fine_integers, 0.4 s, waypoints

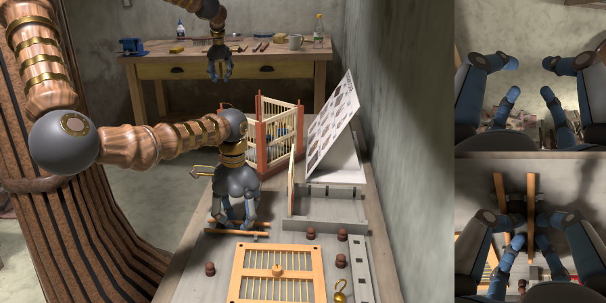R 508 -244 30, 0 -1 -100, 79 61 0, 33, tips 0 -26 179, 26 0 179, 0 27 179, -27 0 179. L 367 939 105, 0 1 -100, 67 -74 -1, 60, tips 0 40 179, 39 0 179, 0 -40 179, -40 0 179. Camera 584 -1123 673, -9 89 -44, 100 7 -7
50790,-24422,3008,13802,28144,-59,3307,0,-2602,17922,2645,25,17921,-7,2665,17898,-2665,3,17913,36650,93910,10493,-29256,-11275,22,6004,0,3999,17906,3931,21,17878,3,-3965,17877,-3976,-4,17878

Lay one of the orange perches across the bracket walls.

50764,-24421,3070,13802,28144,-56,1785,0,-1765,17887,1809,24,17896,-7,1865,17898,-1829,4,17888,36662,93908,10483,-29259,-11274,23,6052,0,3989,17905,3911,5,17915,31,-4039,17906,-4033,5,17905
